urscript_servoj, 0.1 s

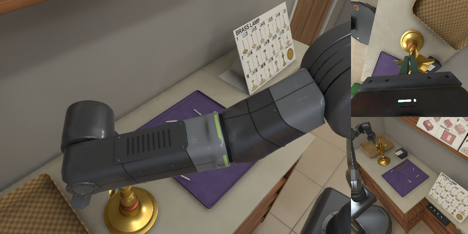R joints -42 43 63 -9 76 104, 561 321 289, 7 -13 -99, 86 50 -1, 5. Torso joints 503. Base. Camera 265 489 835, 43 -54 -72, -78 -63 1
servoj([-0.7327, 0.7555, 1.1007, -0.1525, 1.3239, 1.8162])
rq_move(244)
set_torso([0.503])
set_base([0.000, 0.000, 0.0000])

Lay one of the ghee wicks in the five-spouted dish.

servoj([-0.7343, 0.8050, 1.0489, -0.1457, 1.3236, 1.8372])
rq_move(240)
set_base([0.000, 0.000, 0.0001])
